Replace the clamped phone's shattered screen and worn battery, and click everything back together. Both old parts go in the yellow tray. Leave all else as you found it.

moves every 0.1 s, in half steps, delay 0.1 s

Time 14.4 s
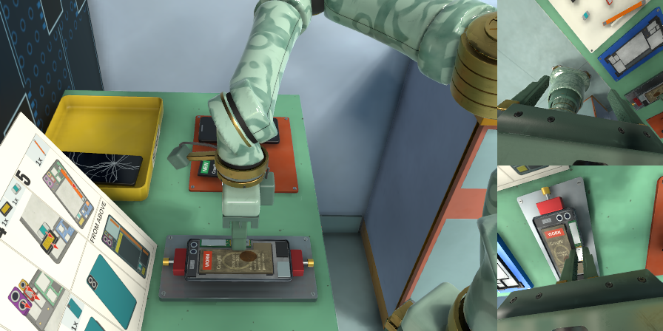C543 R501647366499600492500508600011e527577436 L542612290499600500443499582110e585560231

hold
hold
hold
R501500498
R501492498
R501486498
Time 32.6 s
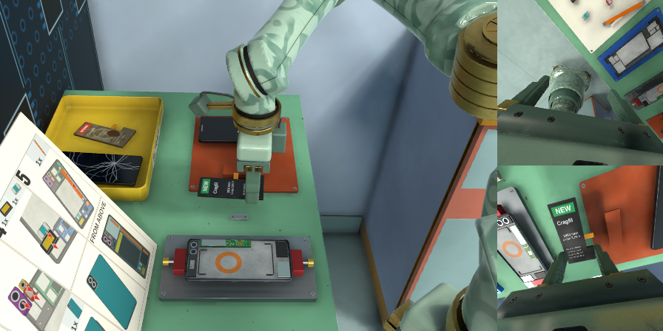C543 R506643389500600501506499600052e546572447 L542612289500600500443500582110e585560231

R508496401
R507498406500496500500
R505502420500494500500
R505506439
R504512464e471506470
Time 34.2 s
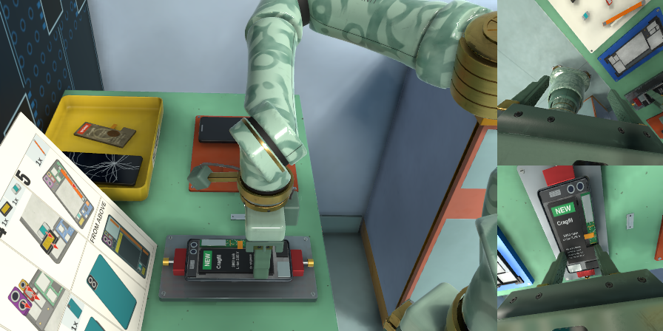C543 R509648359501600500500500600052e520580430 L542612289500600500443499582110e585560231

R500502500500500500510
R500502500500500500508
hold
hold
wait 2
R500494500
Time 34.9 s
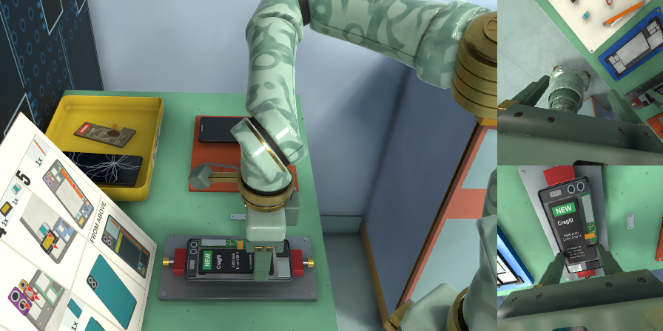C543 R508648359500600500500500600060e520580430 L542612289500600500443499582110e585560231

R498484499500500500460
R487482497500500500460
R474486496501500498469
R464492496
R464498496
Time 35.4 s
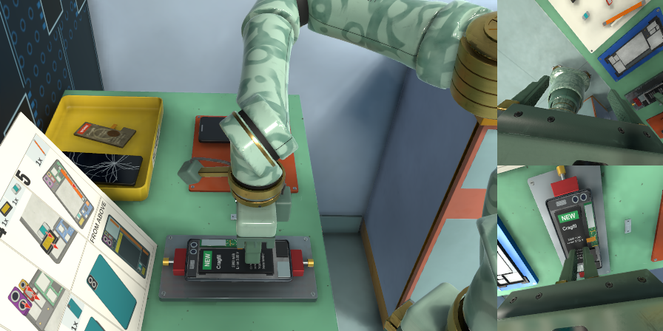C543 R506645358500600500500500600012e520579429 L542612289499600500443499582110e585560231

R471504497
R481512497
R491514498
R498514499
R502512501
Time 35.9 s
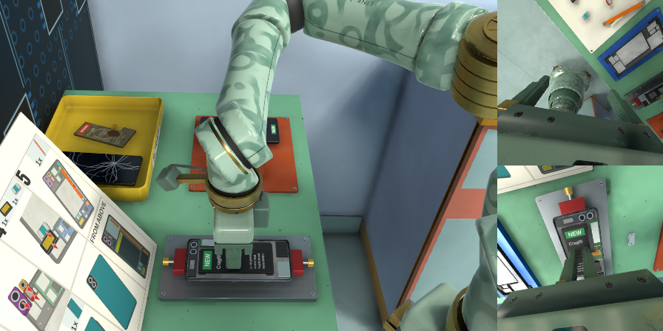C543 R499647357501600500500500600011e518580426 L542612289500600500443499582110e585560231

R502516501
R502520501
R502526501
R502530501
R502534501
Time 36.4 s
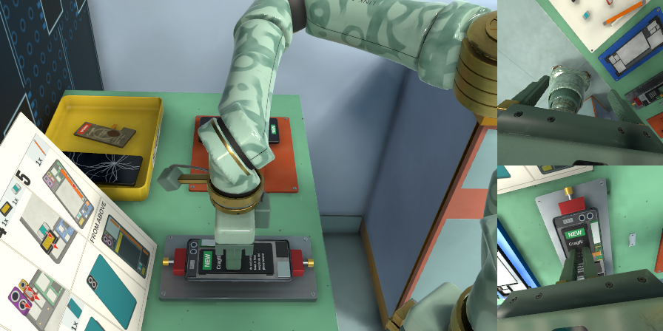C543 R499647357499600500500500600011e518580427 L543612289499600500443499582110e585560231

hold
hold
R502526501
R502514501
R502496510
R502480523498500499529
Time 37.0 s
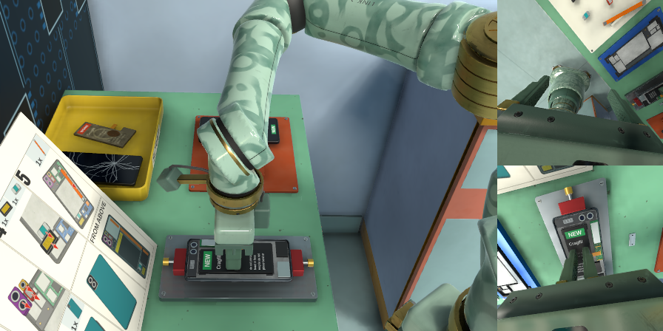C543 R499647357500600500500500600012e518581427 L542612289500600500443499582110e585561231

R502478547497500500500
R504490569494500500500
R505500580494500500500
R504504582494500500500
R503510574494500500500
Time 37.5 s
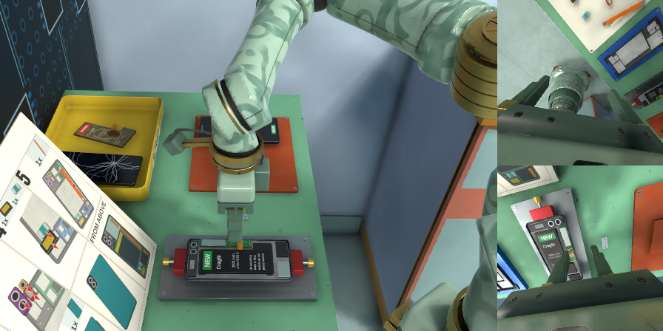C543 R499645373500600496500504600040e529576438 L542612290500600500443499582110e585560231

R504516561496500499500e552490534
R502520538
R500520516
R500514503
hold
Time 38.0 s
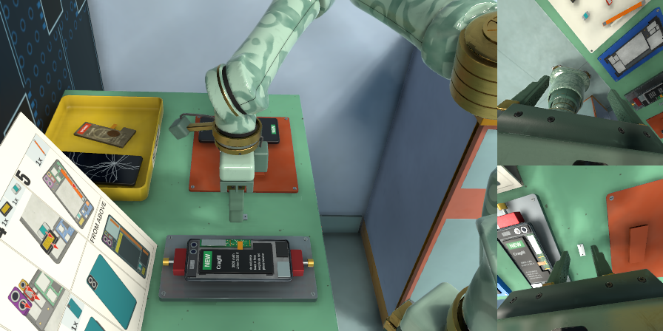C543 R500649384500600494500506600040e540574445 L542612289500600500443499582110e585560231

hold
R502498501499500502500
hold
hold
R503506500501502498493
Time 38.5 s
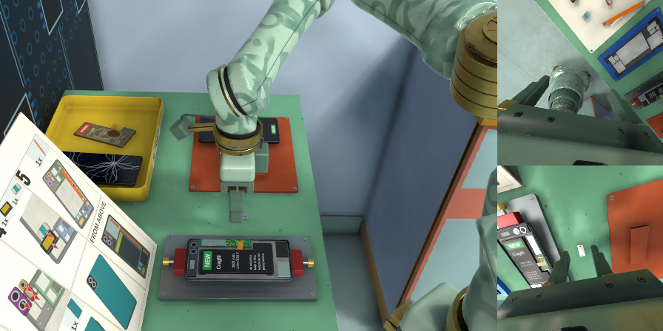C543 R500649384500600493500507600040e540574445 L542612289499600500443499582110e585560231

R506512500
R506518500503502500493
R504518501
R503516500500500500496
R500514500
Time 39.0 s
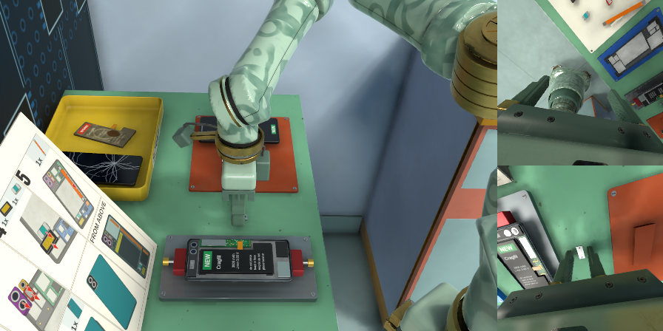C543 R501653384500600495501505600022e539574444 L542612289500600500443499582110e585560231

R500508500500500500500
R502506501500500500493
hold
R501504498498500499494
hold
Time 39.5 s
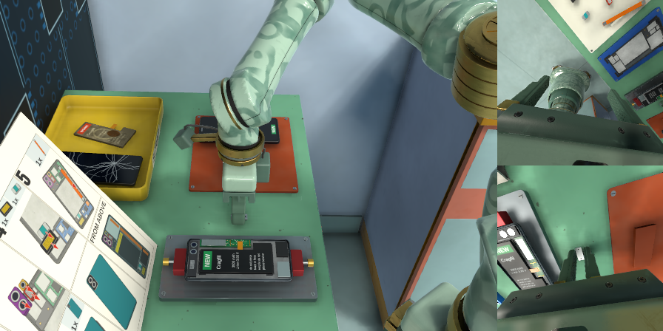C543 R501654385500600495501505600011e539574444 L542612290499600500443499582110e585560231

R500506497500500500496
hold
R501506498498500499496
hold
hold
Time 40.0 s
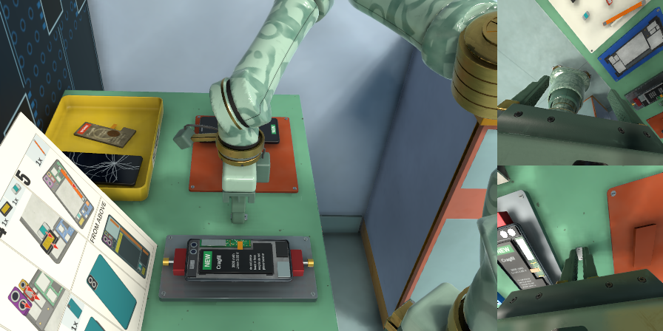C543 R500654385500600495501505600010e539574444 L542612289499600500443499582110e585560231

R501494498
R501482496
R501458493
R502446486
R501456462500498500500
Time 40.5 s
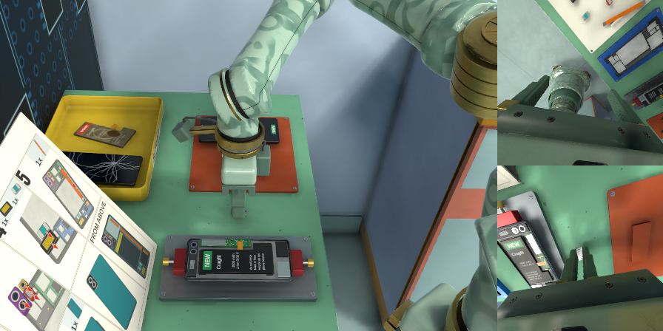C543 R501648384500600494501506600010e539574444 L542612289500600500443500582110e585560231

R502478436
R501492425
R503498432
R502506454
R501514480497498500500
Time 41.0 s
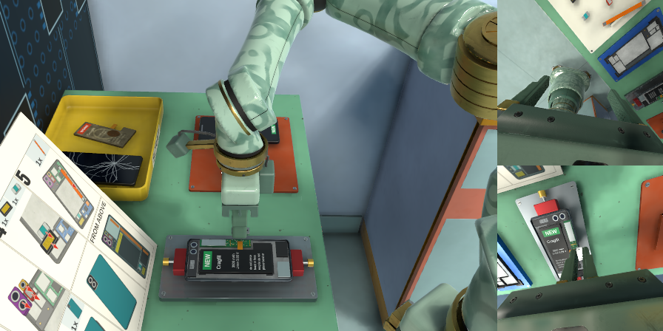C543 R501644367501600495501505600010e529576437 L542612289500600500443500582110e585560231

R501512493
R501504498
hold
hold
R500504503502500501500
R499508502500502503500
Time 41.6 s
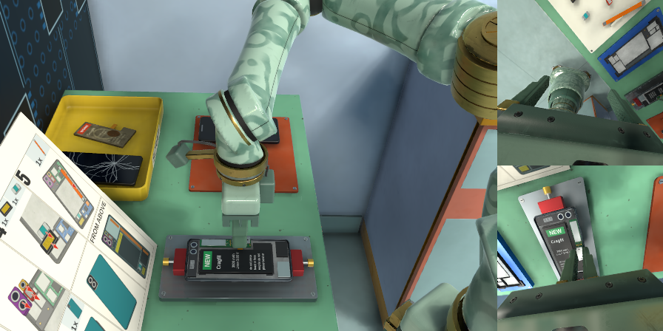C543 R501646366501600493500507600010e527577436 L542612289500600500443499582110e585560231

R500510500
R502508501
hold
R502508501501500498510
R502508501501500498507
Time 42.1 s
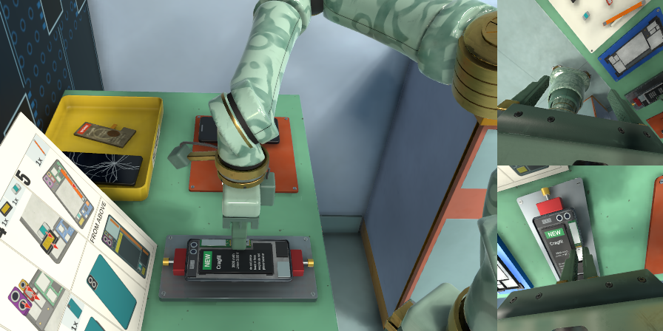C543 R501647366499600493501507600010e527577436 L542612289499600500443499582110e585560231

hold
hold
hold
hold
R500496503
R499488504
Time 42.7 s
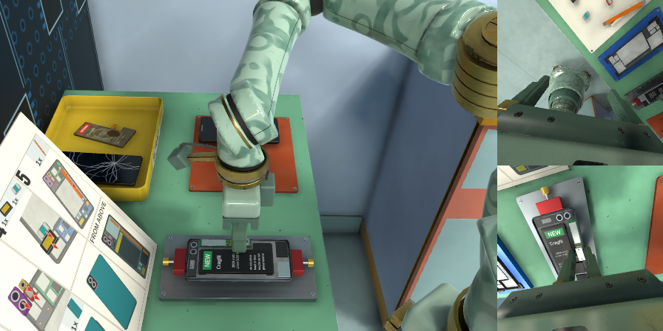C543 R501647366499600493501507600018e527577436 L542612289499600500443499582110e585560231

R497486513508500499500
R497494521514498499500
R497506516
R499512507
R502514501
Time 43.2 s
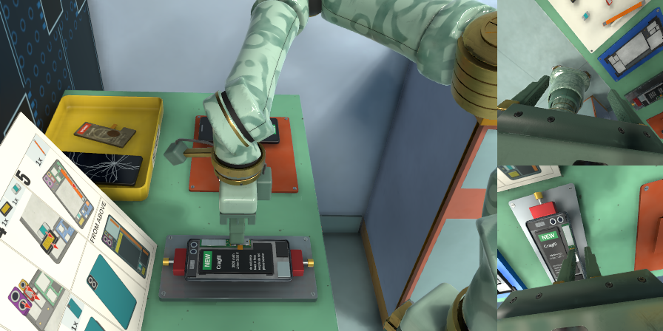C543 R500647369500600500500500600017e527577436 L542612289500600500443499582110e585560231

R502516501
R502520501
R502526501
R503530500
R502534501
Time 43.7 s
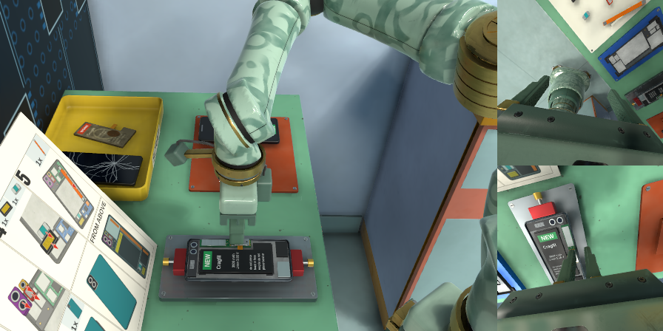C543 R500647369499600499500501600017e527577436 L543612289499600500443499582110e585560231

hold
hold
R503524503
R503512503
R502492510504500498500
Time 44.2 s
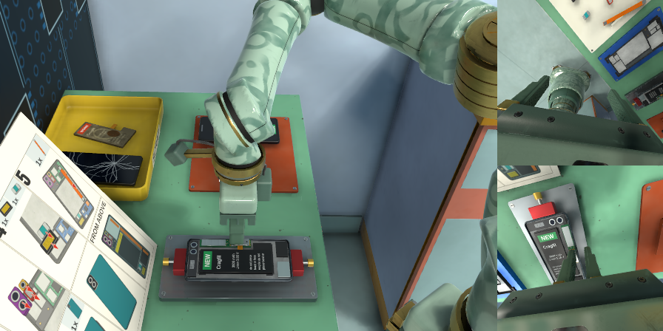C543 R500647369500600498500502600017e527577436 L542612289499600500443499582110e585561231

R502474523503500500540
R503472552502500501540
R504484582500500500540e565482547
R504496600500500500533
R503498605
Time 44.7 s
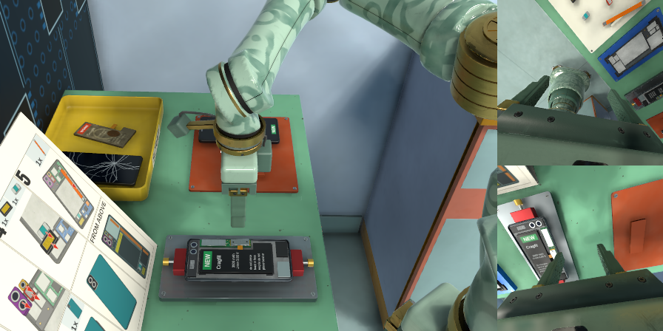C543 R500643383500600500500500600077e535574442 L542612289499600500443499582110e585560231

R503496605
R503496605e578488529
R502496606e574494524
R502496606e568498519
R501498603e555498513
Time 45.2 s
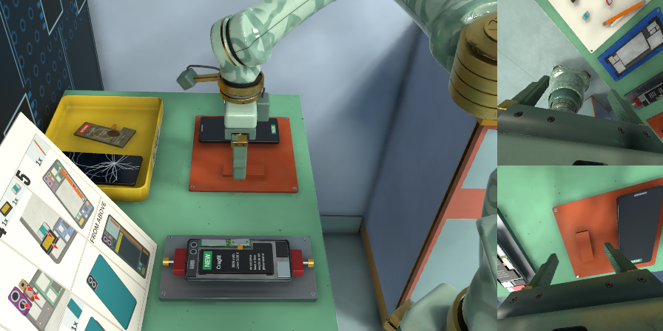C543 R501642411500600500500500600086e557571451 L542612289500600500443499582110e585560231

R502500599e548500509
R501502588e539504507
R500504574
R500504552500500500500
R501504533
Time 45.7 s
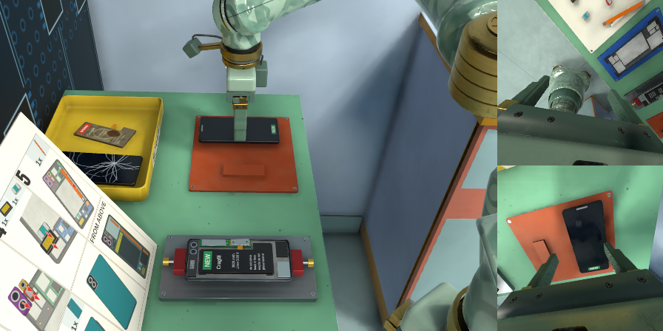C543 R501642433500600500500500600086e569571454 L542612289499600500443499582110e585560231

R500502516
hold
hold
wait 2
R500506500500500500497
R499514502500500500497
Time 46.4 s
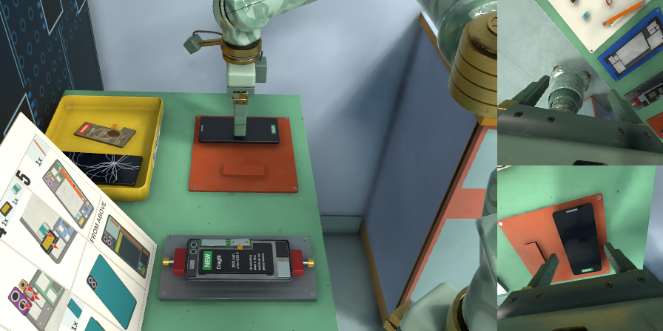C543 R501643438500600500500500600086e570571454 L542612289500600500443499582110e585560231

R499524502
R497530503
R499526502
R500518500e500512500
hold
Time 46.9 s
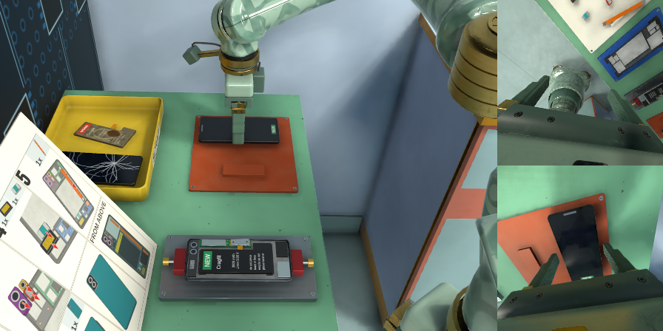C543 R500649438500600500500500600083e568573454 L542612290500600500443499582110e585560231

R500502500
hold
R502500501500502500478
hold
hold
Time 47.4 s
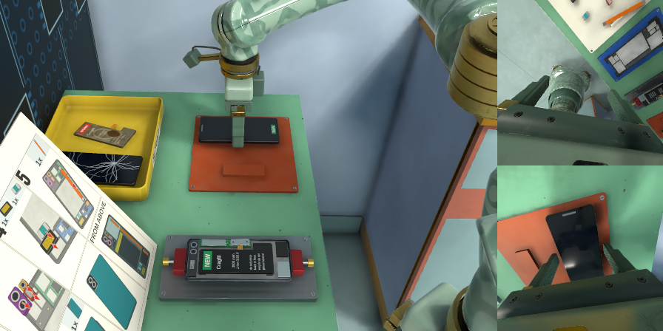C543 R500650438500600500500500600083e568574454 L542612289500600500443499582110e585560231

R501498498
hold
hold
hold
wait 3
R500490500
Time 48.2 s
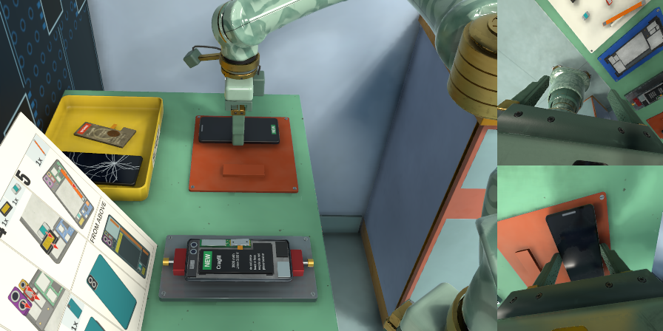C543 R500650438500600500500500600073e568574454 L542612289500600500443499582110e585560231

R500478497
R502466486
R502462467
R501472438e486490498
R500488413e470496495
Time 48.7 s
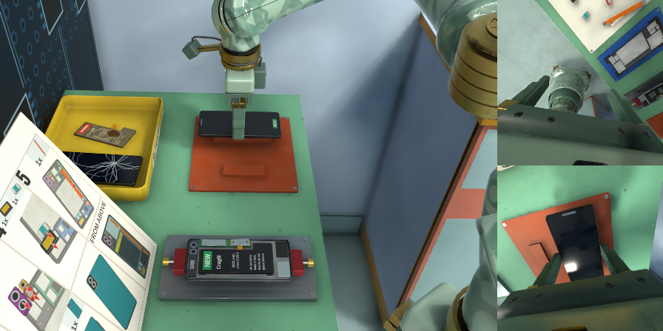C543 R500643433500600500501500600073e569571454 L542612290500600500443500582110e585560231

R500496401e457498492
R501498396e447500489
R501496393500500500500e441502486
R503496395e433506480
R500498395e429510476
